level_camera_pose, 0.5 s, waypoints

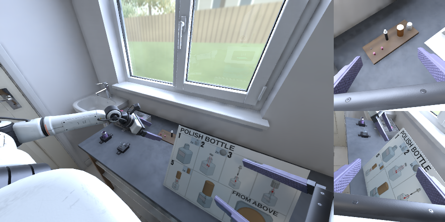R 181 316 142, -50 44 75, 78 -16 61, 128. L -76 458 483, 60 72 35, 50 0 -86, 128. Base. Camera 591, 0 55 84, 100 0 0
R545579286450544575578484561128 L481614371560572535550500414128 B500500500

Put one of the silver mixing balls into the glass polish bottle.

L484617378555567550566502425074
